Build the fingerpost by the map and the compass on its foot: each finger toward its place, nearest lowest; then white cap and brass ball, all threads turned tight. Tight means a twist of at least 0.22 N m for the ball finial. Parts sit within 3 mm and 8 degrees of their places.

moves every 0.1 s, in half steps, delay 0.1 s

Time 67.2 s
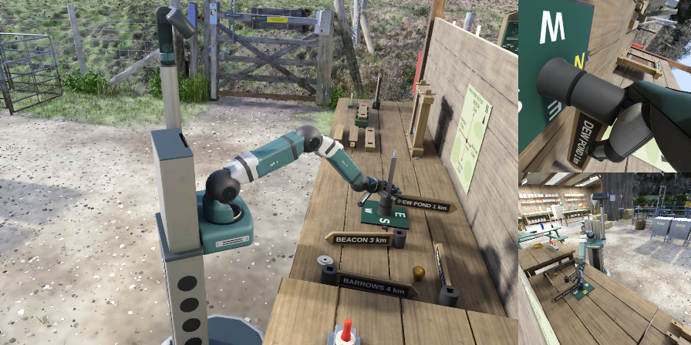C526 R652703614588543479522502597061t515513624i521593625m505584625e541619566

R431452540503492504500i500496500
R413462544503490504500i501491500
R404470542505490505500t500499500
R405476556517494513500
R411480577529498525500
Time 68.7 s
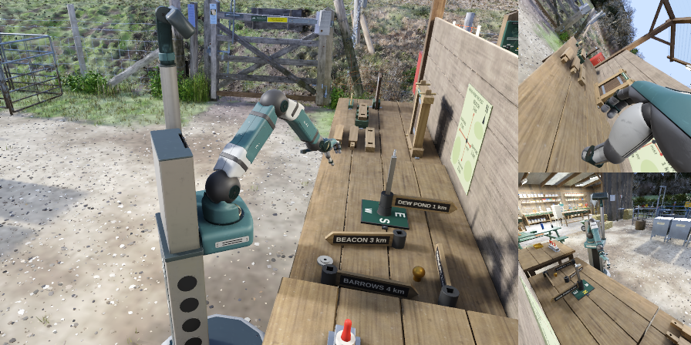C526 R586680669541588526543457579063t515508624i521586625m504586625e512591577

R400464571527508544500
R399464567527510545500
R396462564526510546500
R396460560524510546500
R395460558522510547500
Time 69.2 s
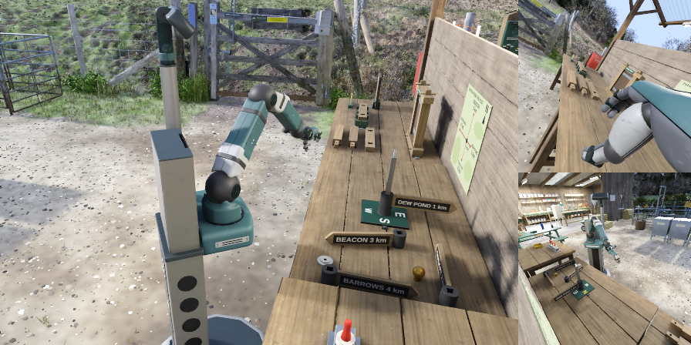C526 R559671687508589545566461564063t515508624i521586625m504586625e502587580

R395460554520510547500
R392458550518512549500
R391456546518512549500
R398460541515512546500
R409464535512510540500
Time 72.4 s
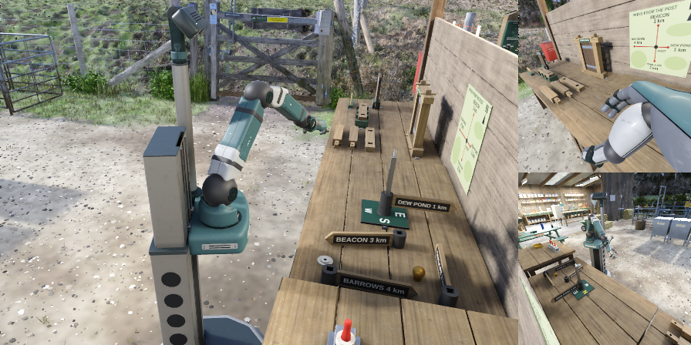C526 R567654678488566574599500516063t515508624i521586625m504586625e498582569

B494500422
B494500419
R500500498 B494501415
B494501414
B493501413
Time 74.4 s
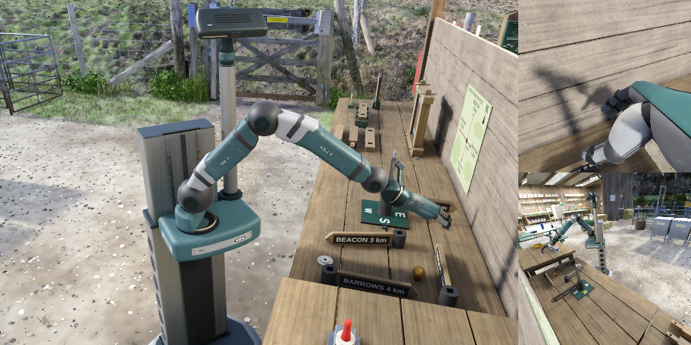C526 R631654494562566543557500418063t515508624i521586625m504586625e503582508

R500500500 B498500468
R500500502 B498500474
B499500481
B499500489
R500500502 B499500495
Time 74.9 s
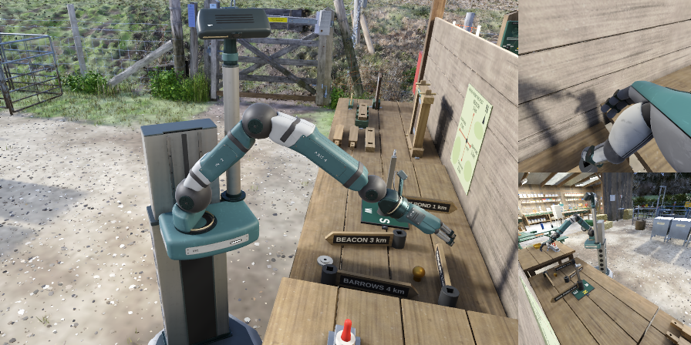C526 R626654477565566537549500413063t515508624i521586625m504586625e500582503

B495500493
B487501485
B477501474
R496498499 B468501467
B460502459
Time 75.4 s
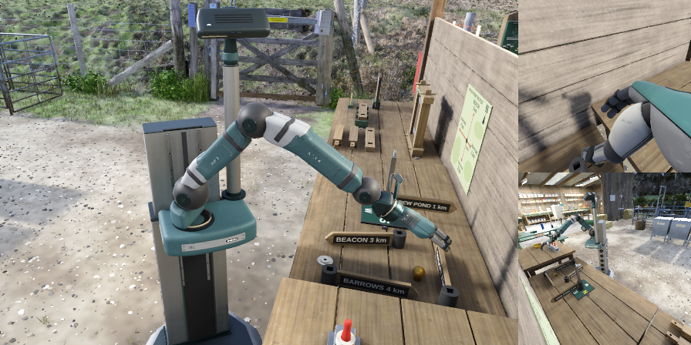C526 R620654472568566533544500410063t515508624i521586625m504586625e496582504

B452502449
R498498498 B446503441
B441504434
B436504427
R500500498 B432505424
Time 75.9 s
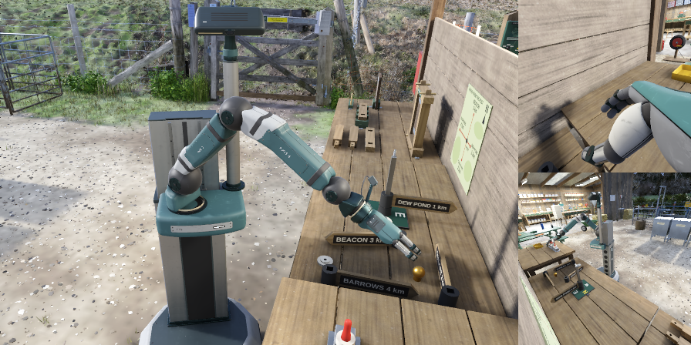C526 R595654461573566518523500403063t515508624i521586625m504586625e483582518

B429505419
B428506417
B427506417
B428506418
B430506421
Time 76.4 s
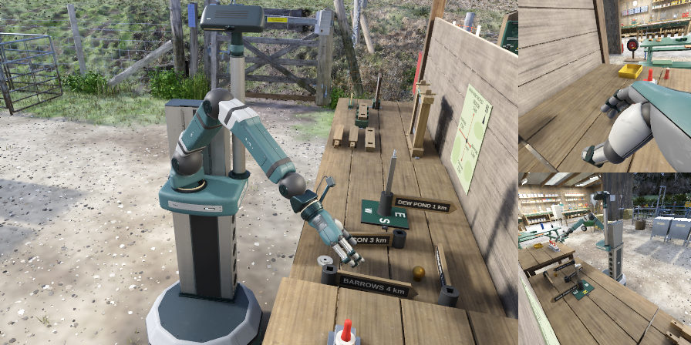C526 R559653455575566495493500400063t515508624i521586625m504586625e468582543

B432505423
B435505428
B441504434
B447504440
B454503449
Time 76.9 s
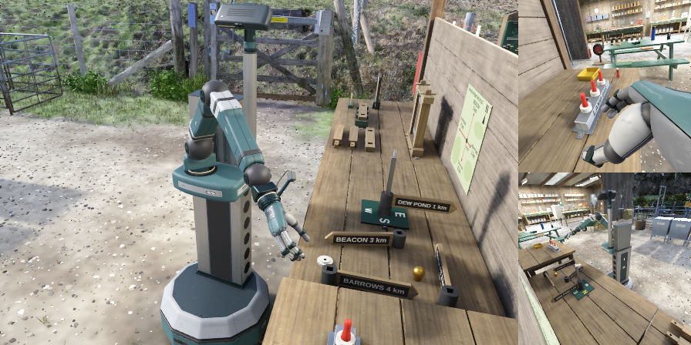C526 R526653460571566475467500406063t515508624i521586625m504586625e462582569

R500500500 B461503458
B469502469
R500502498 B478501479
R502502498 B486501489
R504500499 B494501497
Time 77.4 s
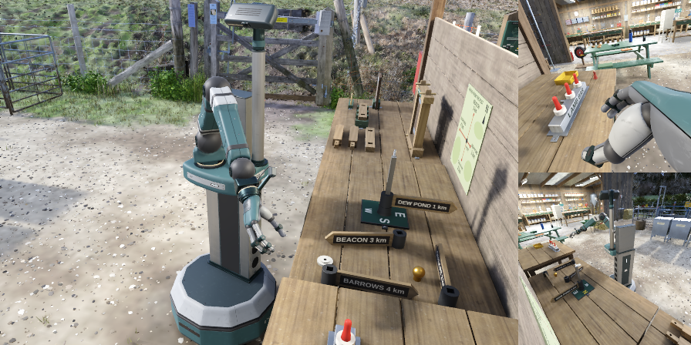C526 R511653465567566466455500411063t515508624i521586625m504586625e462581584

B492501507
B482501520
B468500535
R505496507 B456498555
B447497568
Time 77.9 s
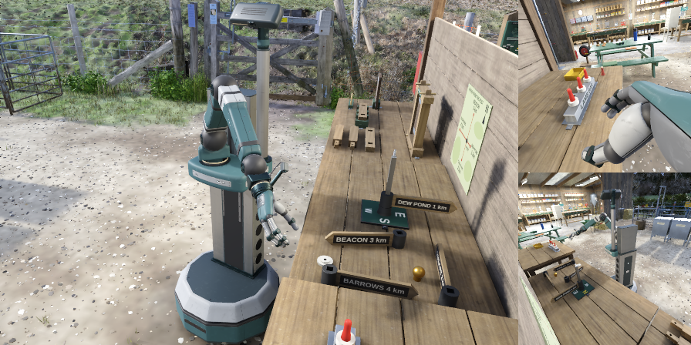C526 R526654476569566470459501409063t515508624i521586625m504586625e469582591

R502498502 B440496574
R498498500500500500500 B435495578
B433494581
B434494578
R498500500 B438494572
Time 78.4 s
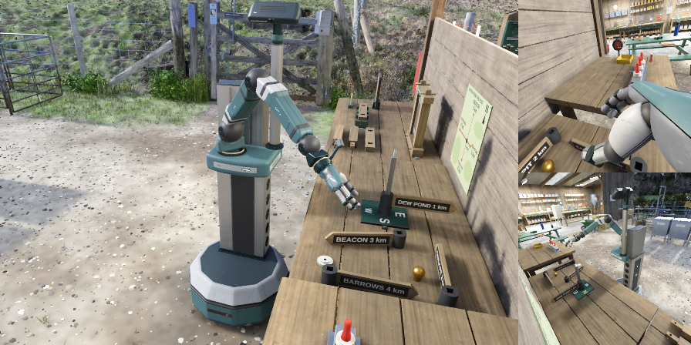C526 R583654529574566488484500401063t515508624i521586625m504586625e497582624

B444495563
R498500500 B452496552
B464497538
R497500495 B476497525
B489498510
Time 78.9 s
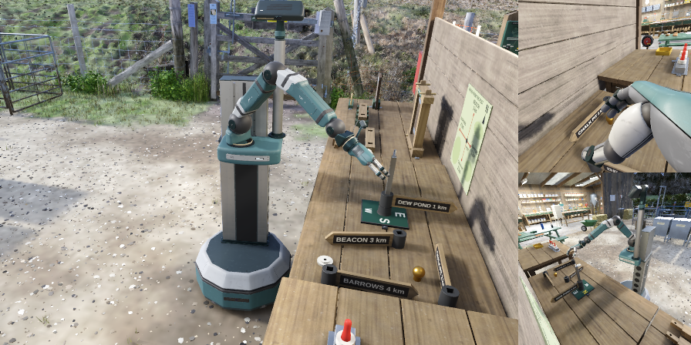C526 R616653578575566503503500400063t515508624i521586625m504586625e515582657

R497502495500500500500
R497500496
hold
hold
hold
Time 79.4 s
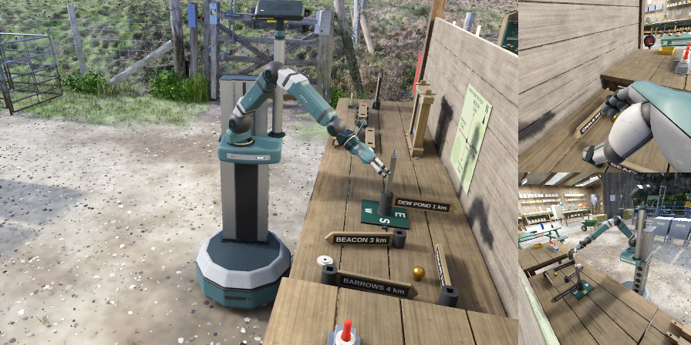C526 R617653580575566503504500400063t515508624i521586625m504586625e516582660

hold
hold
R505522493t500505500i500494500m500496500 B500500500
R509546484t500511500m500489500
R514572477500502500500t500505500i500494500
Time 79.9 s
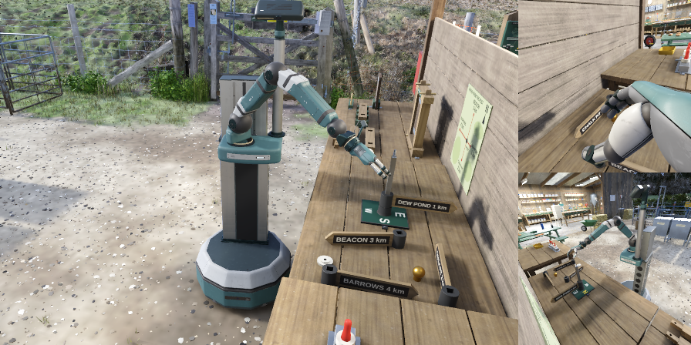C526 R617656579575566503504500400059t515510624i521583625m504584625e517582660

R517586472t500504500i500495500m500496500
R518598470t500503500i500495501m500498501
R520604465500502500500t500502500i500499500
R520604465500502498500t501510499i500494500m500496500
R518600466500502498500t500503500i500497500m500498500
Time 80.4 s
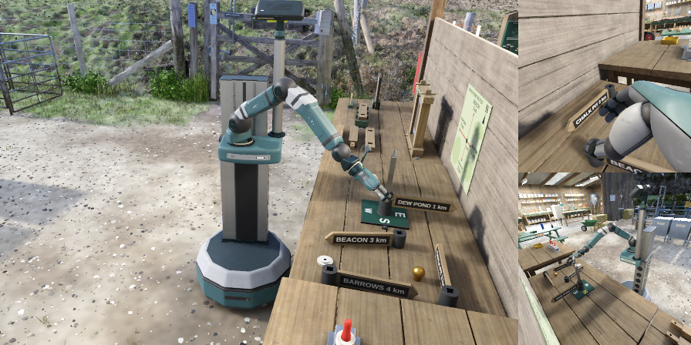C526 R622680571575566502503500400044t515517624i521577625m504576626e526596650

R514590469t501510499i500492500m500496499
R511578473500502500500t500497500i500501500m500501500
R508560478
R507544482
R502524489
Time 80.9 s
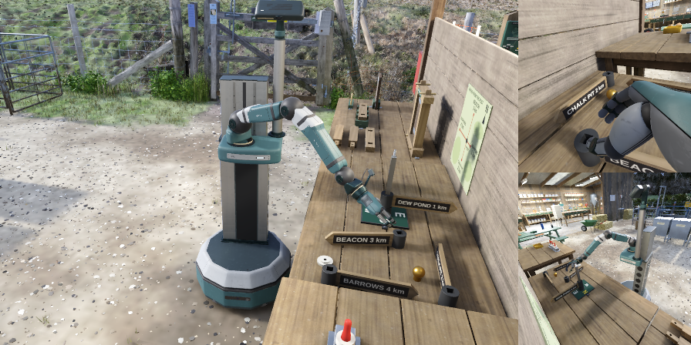C526 R626701564575566501501500400039t516520624i521574625m504574625e533615642

R499508496
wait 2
R500500500
hold
R500512500
R500536500
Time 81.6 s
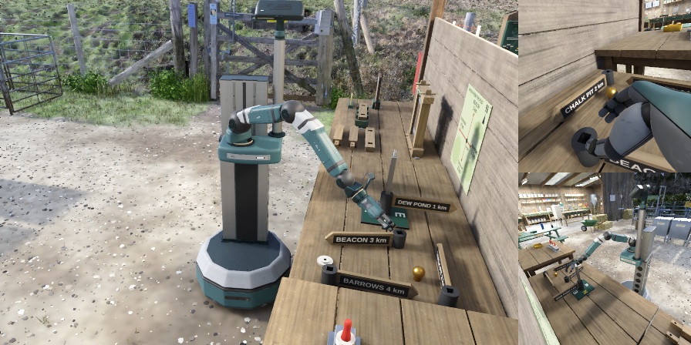C526 R626703564575566501501500400041t515519624i521575625m504575625e534618641

R500554500500500498500
R500558500
R500556500
R500552500
R498550500
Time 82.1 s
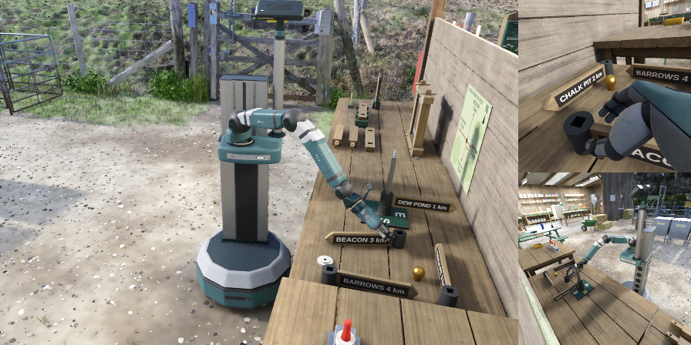C526 R627717564576565501501500400041t515519624i521575625m504575625e536627639

R498546500
R498534500
R500516500
hold
hold
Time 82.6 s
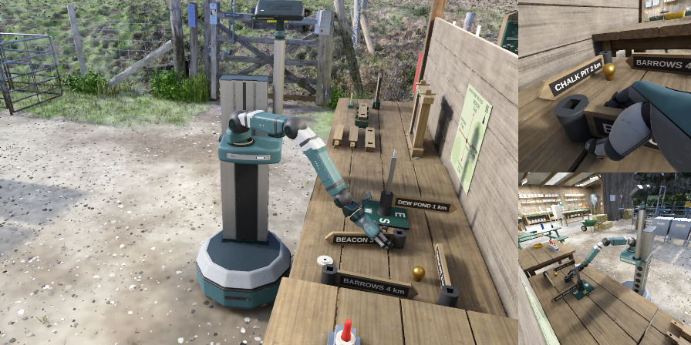C526 R627725564576565501501500400041t515519624i521575625m504575625e537635638

Rt500504500i500496500m500495500
hold
Ri500496500m500495500
Rt500503500i500496500m500495500
Rt500503500i500496500m500495500
Ri500496500m500495500
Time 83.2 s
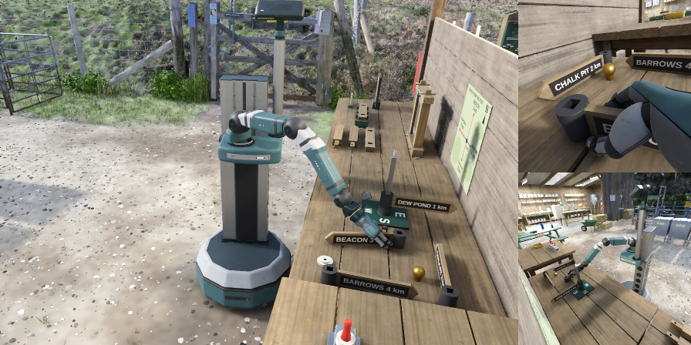C526 R627725564576565501501500400031t516523624i521570625m504569625e537635638

Rt499503500i500496500m500495500
Rt499503500i500496500m500495500
Rt500503500i500496500m500495500
Rt500503500i500496500m500495500
Rt500503500i500496500m500500499
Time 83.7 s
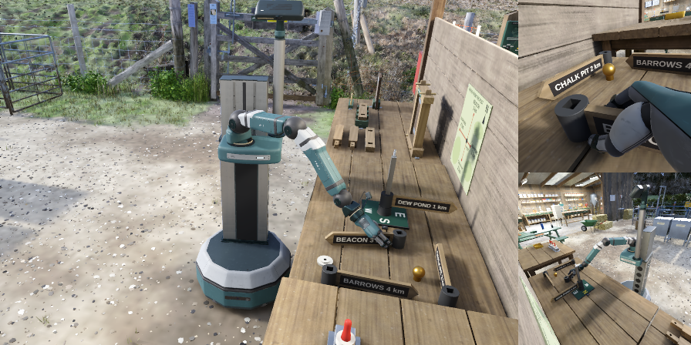C526 R627725564576565501501500400021t515527624i521564625m504562626e537635638

Rt500504500i500496500
Rt500504500m500501499
Rt500504500i500501500
Rt500504500
Rt500504500
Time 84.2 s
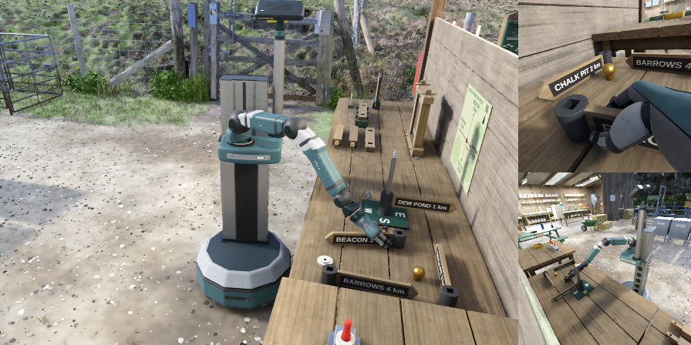C526 R626725564576565501501500400015t515532624i521561626m504562625e537635638

hold
Rt500503500i500499500
Rt500503499i500496499m500499500
Rt501513495i499489496m500495498
Rt502523490i499483493m500491496
Rt503525489i499482493m500491496
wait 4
R498492500
R500480500
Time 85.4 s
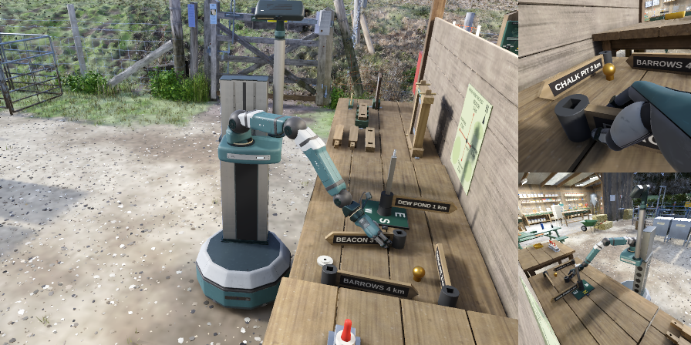C526 R627725564576566501501500400008t515537623i521560625m504561624e537635638

R500462500
R502438500
R500420500
R498412500
R492416491499502496500
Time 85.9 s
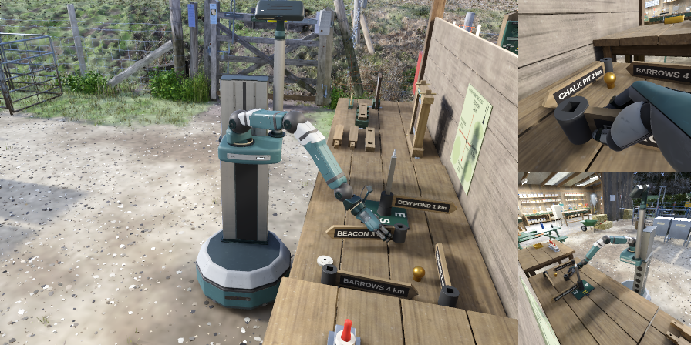C526 R627715563575566501501500400008t513537623i521560625m504561625e536627639

R483430475500508492500
R474454464500510490500
R474474462500510490500t507525489
R480488471501508494500
R489492486499504496500
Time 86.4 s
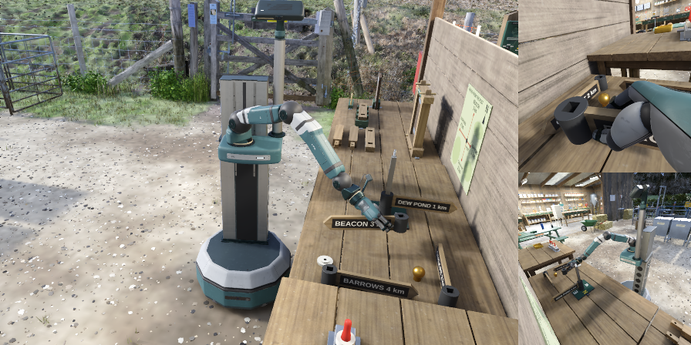C526 R622701557579562496495500400008t513537623i521560625m504561625e532618639

hold
hold
hold
hold
hold
R501494504
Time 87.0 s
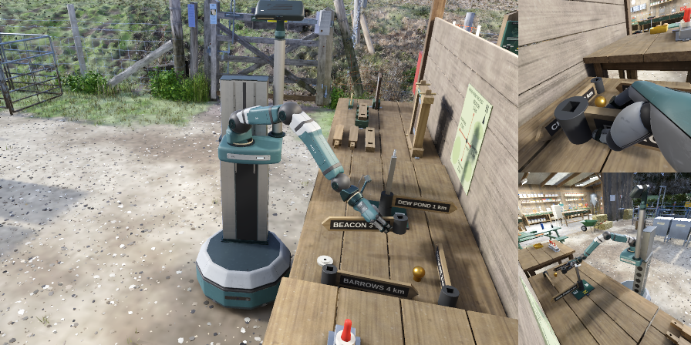C526 R621701555579561495493500400008t514537624i521560625m504561625e531619638

R501492504500500498500
hold
hold
hold
hold
Rt508525489 B495500498
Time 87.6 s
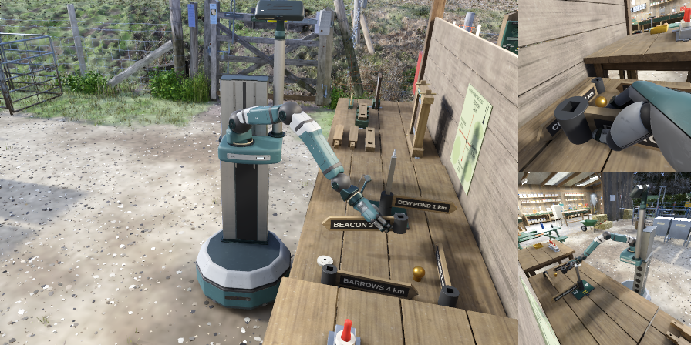C526 R621701555580560495493500400008t514537624i521560625m504561625e531618638

B487500493
B477500487
B468501482
B460501477
R496494501 B452501473
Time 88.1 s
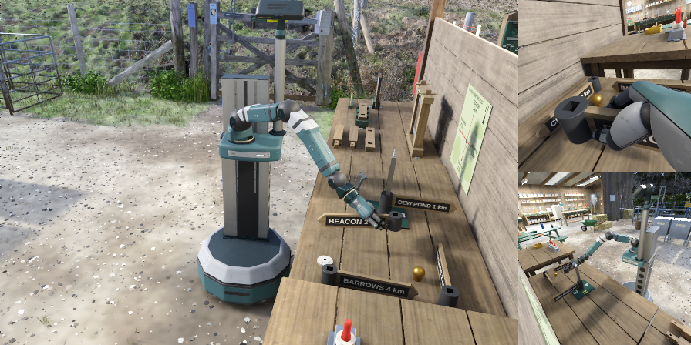C526 R616701560579560492490500401008t514537624i521560625m504561624e530618645

B445502471
B439502467
B435502466
R498494502 B431502464
B428503462
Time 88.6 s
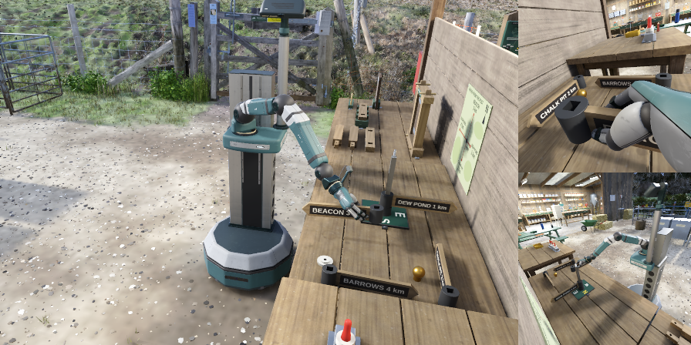C526 R602701575578560483478500402008t515537624i521560625m504561624e526618669

B427503462
B427503463
B430502464
B433502465
B436502466
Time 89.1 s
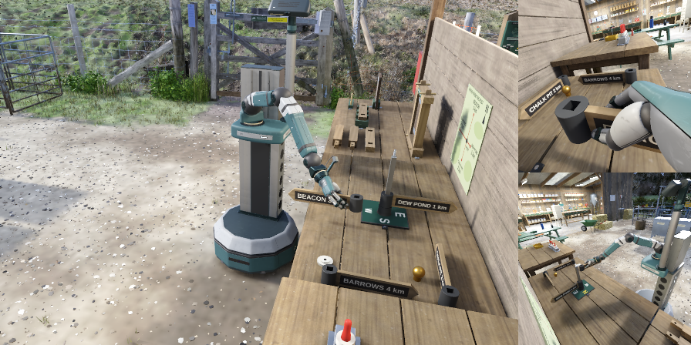C526 R588701597575560472465500406008t515537624i521560625m504561624e525618699

B441502469
B446502473
B454501477
B462501481
R500496500 B471501485
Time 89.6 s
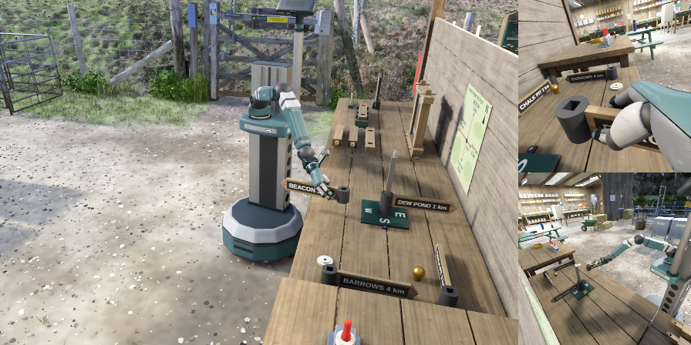C526 R580700614572560465456500410008t515537624i521560625m504561624e528618724

R500496502 B481501489
R502496502 B490501496
B494501504
B490500518
B480500536
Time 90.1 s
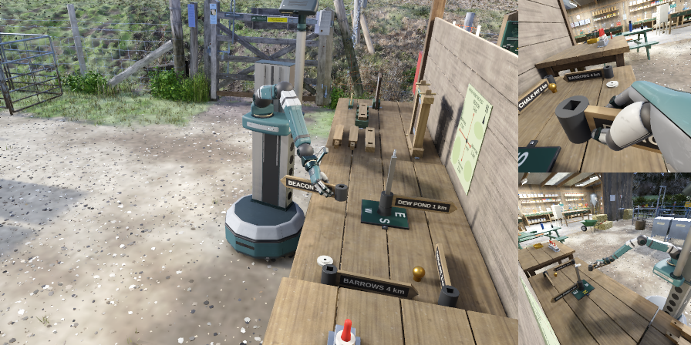C526 R580701619571560463454500411008t515537624i521560625m504561624e530618732

R505492507 B469499553
R505492507 B462498565
R503492505 B458498573
B459498572
B463498566
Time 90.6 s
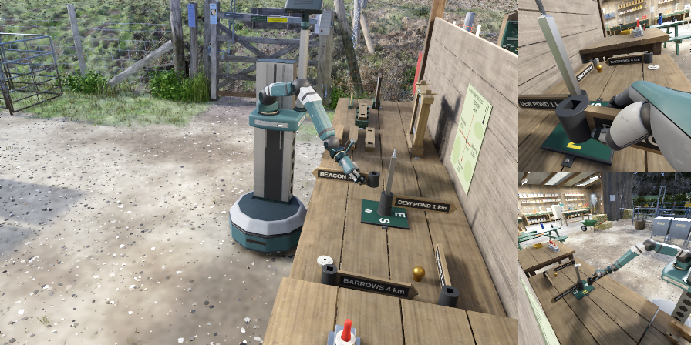C526 R626701654577560479473500404008t516537624i521560625m504560624e553619751

B469498556
B478499539
R496494499 B488500520
R495496497
R495496497
